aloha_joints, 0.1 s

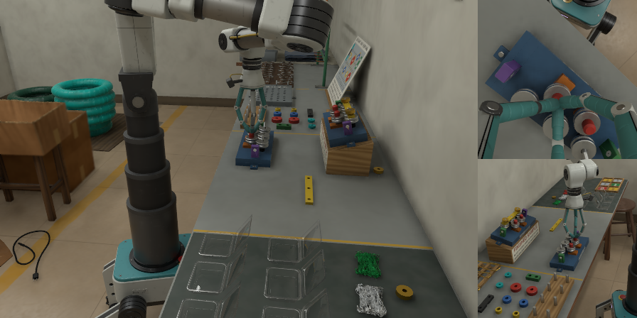R joints 81 24 -110 133 67 -79 27, 342 22 86, 1 0 -100, 9 100 0, 0, tips 0 -3 198, 7 5 199, -6 4 199. Torso joints 396. Base. Camera 102 -1157 544, 15 89 -42, 99 -16 0
[1.422, 0.419, -1.914, 2.313, 1.167, -1.387, 0.476, 0.00, 0.000, -0.003, 0.198, 0.007, 0.005, 0.199, -0.006, 0.004, 0.199, 0.396, 0.000, 0.000, 0.000]

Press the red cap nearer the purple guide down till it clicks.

[1.424, 0.414, -1.930, 2.306, 1.167, -1.371, 0.481, 0.00, 0.000, -0.007, 0.199, 0.007, 0.004, 0.198, -0.006, 0.003, 0.198, 0.396, 0.000, 0.000, 0.000]
